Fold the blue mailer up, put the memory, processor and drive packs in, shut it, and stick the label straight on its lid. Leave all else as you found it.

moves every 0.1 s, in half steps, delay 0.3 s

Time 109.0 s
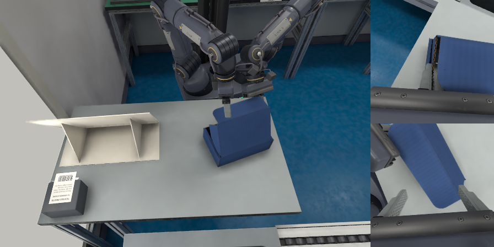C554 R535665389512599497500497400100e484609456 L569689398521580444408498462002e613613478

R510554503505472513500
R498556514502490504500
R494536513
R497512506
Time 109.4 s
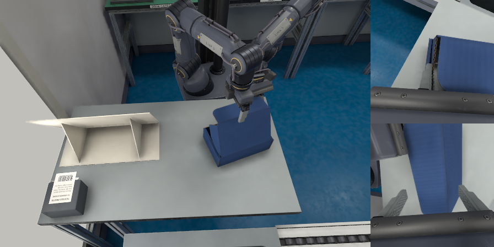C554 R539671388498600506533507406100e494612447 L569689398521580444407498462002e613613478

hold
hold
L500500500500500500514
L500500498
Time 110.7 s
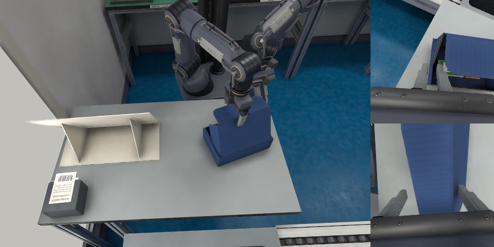C554 R539676389498600506533506406100e493611448 L575679408521580444408498462016e617610493

R492528519 L569508516511526493500
R489540523 L546514501513532491500
R489550527 L529514493515536492500
R489556527 L515514488515536492500
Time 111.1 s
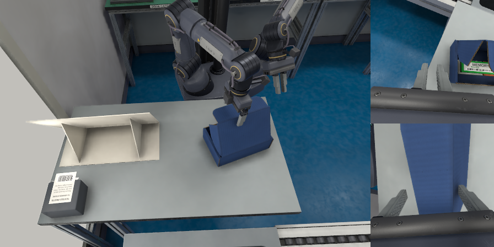C554 R538678390499600504533505406101e492611449 L593678415517582445404501471026e621611513

R494548515504500500496 L511514487515536494500
R497540508 L510514485515536494500
R500534502502500500495 L507514487515536492500
R503534494494500497500 L506514485515536492500
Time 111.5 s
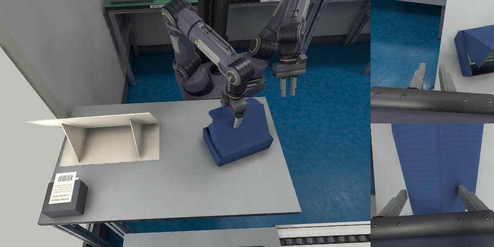C554 R537688394498600505533505406100e490611450 L598681412508587451400507497026e621611512

R505532489487500495500 L504514482515536492500
R505532489485500494500 L506516483515536494500
R505528487485500494495 L506516483515536494500
R503522488487500495500 L508514485515536492500
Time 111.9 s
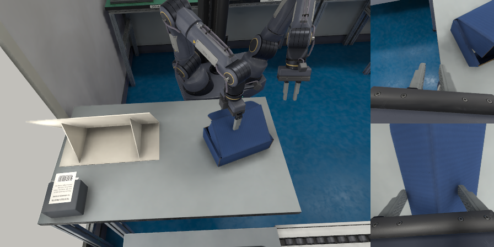C554 R537691393502600494534494406097e487610453 L599684409501591459404512524026e622611505

R503520492490500495495 L506512485515536492500
R500516496492500497500 L506512485515536494500
R500516502494500497495 L506514485515536494500
R497518506492500497500 L507514487515536492500
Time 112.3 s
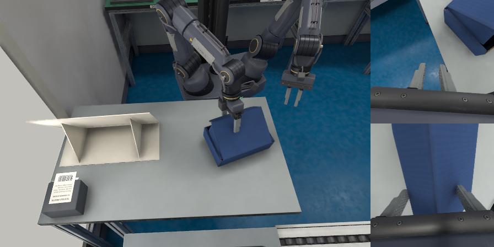C554 R538694390507598479533478408089e484609456 L601687406497595470414513549026e623612496

R497522510492500497495 L507514487513536491500
R497522508490500497500 L507512487513536493500
R497520508490500497495 L507512487515536494500
R495516511500500500500 L509512487515536492500
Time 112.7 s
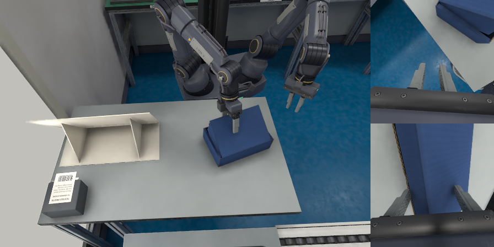C554 R538698390510596473532471410081e483609458 L602691402495598482430510571026e625614487

R494510519512500503500 L509514487515536492500
R494510521519500506497 L507514487515536492500
R494514519519500506500 L507512487513532493500
R494518513517500506500 L505506492508520497500
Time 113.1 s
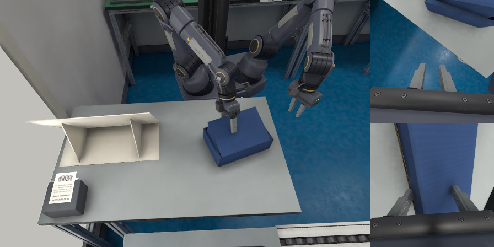C554 R537701392510595471532470410076e482609459 L604693399497600493452504588026e626618477

R497518512513500506500
R497516508
R499516506
R498516504
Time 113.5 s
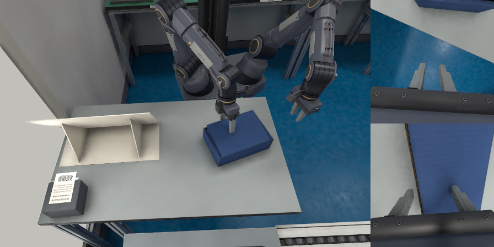C554 R536704395506598482533481408074e485610455 L605695397500600501467499594026e626620471

hold
R498482502
R497454508502500500495
R493438527
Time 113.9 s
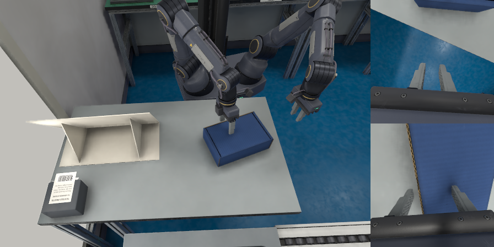C554 R536707395506598483533482407074e486610454 L605695397500600500466499594026e626620471

R484444555
R478460574
R475474584
R474482588
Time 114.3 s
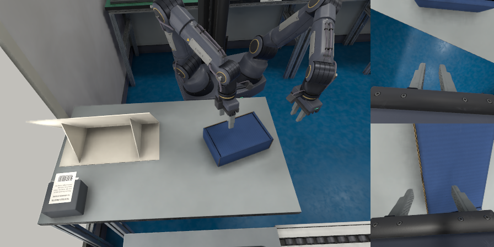C554 R535697401506598484533483407073e479609461 L605695397500600500466499594026e626620471

R472482589
R475484582500500500495
R479488566
R487492541502500500495
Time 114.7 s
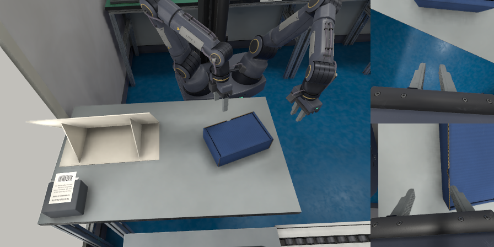C554 R529692419506598483533482407069e465611473 L605695397500600501466499594026e626620471

R496496516
R502500502500500500495
R500500502
R500500504500500500495
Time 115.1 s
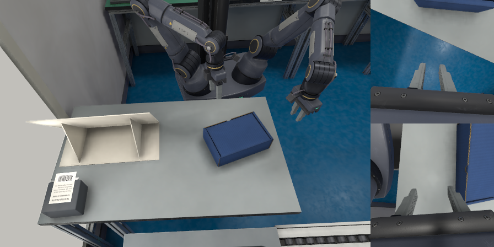C554 R526690428506598484533482407059e458614478 L605695397500600500466499594026e626620471

R500498502
R500498500500500500495
L500498504
R500500502500500500495
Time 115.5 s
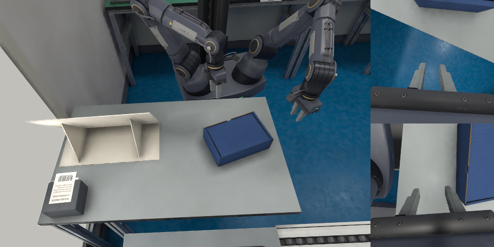C554 R526690428506598483533482407049e458614478 L605695397500600500466499594026e626620471

hold
R500500502500500500495
hold
R500500502500500500495
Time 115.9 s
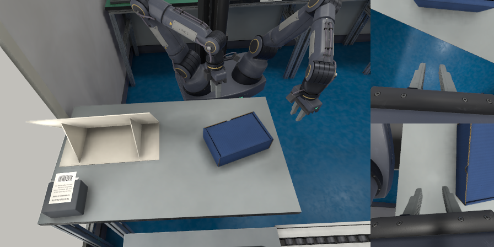C554 R526690428506598483533482407039e458614478 L605695398500600500466499594026e626620471

hold
R500498502500500500497 B500499499
B497492492
B492480478
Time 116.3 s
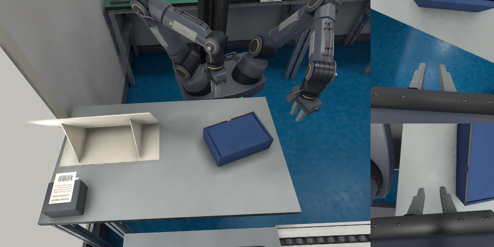C554 R526691428506598484533482407029e459614478 L605695398500600500466499594026e626620471

B485465463
B480454450
B477448444
B477446442
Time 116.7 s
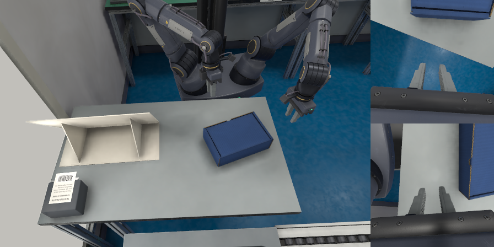C554 R514690430505598483528483406026e449614484 L591695395499600500472499596026e616620467

B478449446
B482458454
B487468465
L504498501498500500500 B493484482
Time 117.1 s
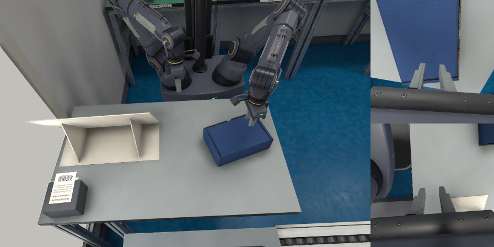C554 R478690439503598483512482402026e423614503 L548695393500600500488500599026e585620460

hold
R506500501500500502500
hold
hold
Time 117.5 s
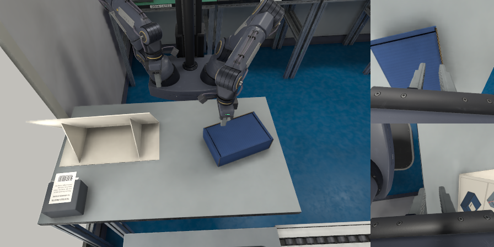C554 R464690445502598482506482402026e414614512 L531695394500600500494500600026e573620458

hold
hold
L500500502
R500498502
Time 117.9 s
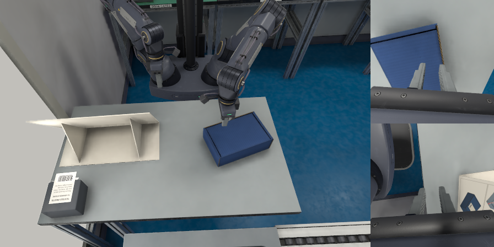C554 R465691445501598483506483402026e414614512 L532695394500600500494500600026e573620458

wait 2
R500498502 L500498502
R500492502e500492500 L500490502e500492500
R500478502e500480500 L500478502e500480500
R500466502e500466500 L500464502e500466500
R500454502e500458500 L500454502e500460500
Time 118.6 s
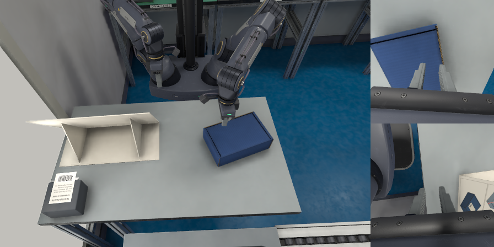C554 R465690445501598483506483402026e414614512 L532695394500600500494500600026e573620458

R500444502e498456500 L500444502e500454502
R500450502e500456500 L500450502e500456500
R500452502e500456500 L500452502e500456500
R500456502e502456500 L500454502e500456498
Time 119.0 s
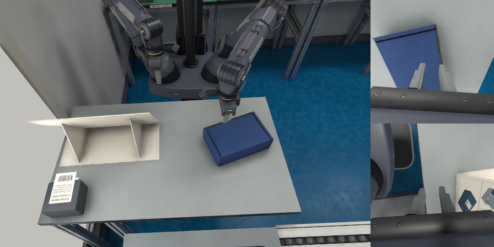C554 R465682445501598483506483402026e414606512 L532687394500600500494500600026e573612459

R500456502e500456500 L500456502e500458500
R500458502e500456500 L500458502e500458498
R500458502e500456498 L500458502e500458498
R500456502e500456500 L500456502e500456500
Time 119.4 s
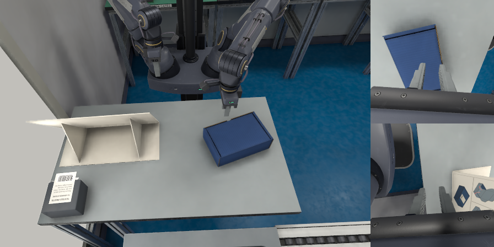C554 R465672445501598483506483402026e414597513 L532677394500600500494500600026e573602459

R500456502e502456500 L500456502e500458500
R500456502e500458500 L500456502e500458500
R500458502e500458498 L500458502e500458500
R500464502e502458498 L500462502e500460498
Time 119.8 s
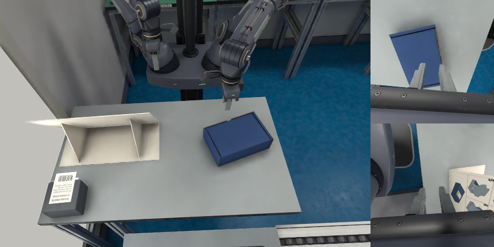C554 R465663445501598483506483402026e414588513 L532668394500600500494500600026e573593459

R500472502e504458497 L500472502e499462496
R500484502e502472498 L500484502e499476496
hold
hold
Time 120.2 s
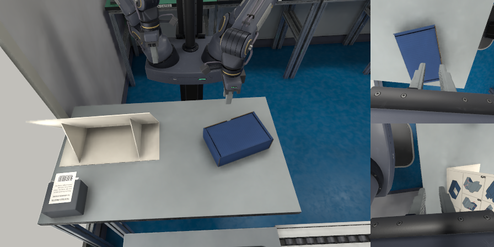C554 R465655445501598483506483402026e414579512 L532660393500600500494500600026e573585459

hold
hold
hold
B505500498
